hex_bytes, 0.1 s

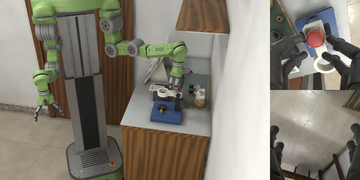R -514 1031 1336, 0 100 0, 95 0 30, 126, tips 18 -74 147, 18 74 147, -18 74 147, -18 -74 147. L 242 933 1474, 0 100 0, -55 0 -83, 40, tips 19 28 146, 18 -28 146, -18 -22 145, -18 22 145. Base. Camera 1155, -1 54 84, 100 1 0

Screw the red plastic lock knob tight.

800800800800800800000800800800800800800800800800800800800800800800800800800B37800800800800800800800800800800810803800800800
